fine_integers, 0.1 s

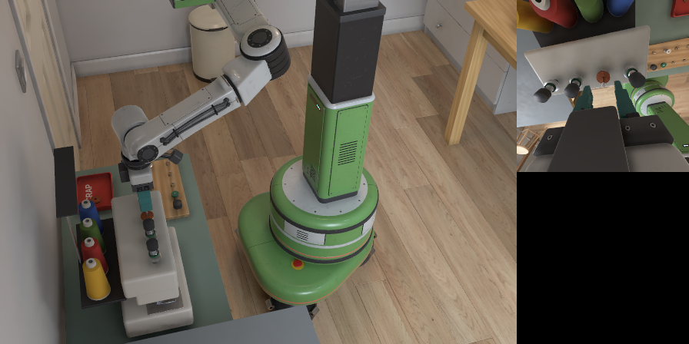R 612 388 1029, 0 0 -100, -8 -100 0, 42. Base. Camera 709 1486 2128, -24 -69 -69, -94 33 0
61191,38772,102948,31383,-1300,-48,4203,0,0,0

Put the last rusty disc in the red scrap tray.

61261,38659,102065,31387,-1300,-43,4203,3,-3,0
